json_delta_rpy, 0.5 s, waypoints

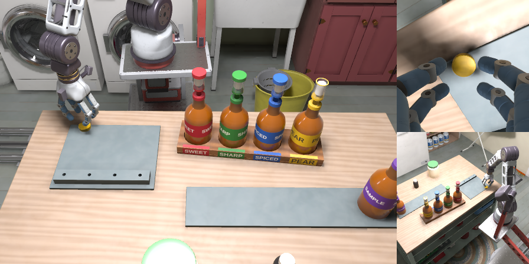R 642 -221 62, 0 0 -100, 48 88 0, 36, tips 18 -26 147, 18 26 147, -18 26 147, -18 -26 147. Base. Camera 1485 74 862, -68 6 -73, 8 100 1

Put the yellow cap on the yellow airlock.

{"arm": {"position": {"x": 2.4, "y": -0.4, "z": -33.8}, "rotation": {"roll": 0.0, "pitch": 0.0, "yaw": -0.2}, "grip": 0.23, "thumb": {"thumb_x": 0.0, "thumb_y": 6.0, "thumb_z": 0.0}, "index": {"index_x": 0.0, "index_y": -5.0, "index_z": 0.0}, "middle": {"middle_x": 0.0, "middle_y": -6.0, "middle_z": 0.0}, "ring": {"ring_x": 0.0, "ring_y": 6.0, "ring_z": 0.0}}, "base": {"forward": 0.0, "left": -0.1, "turn_left": 0.0}}
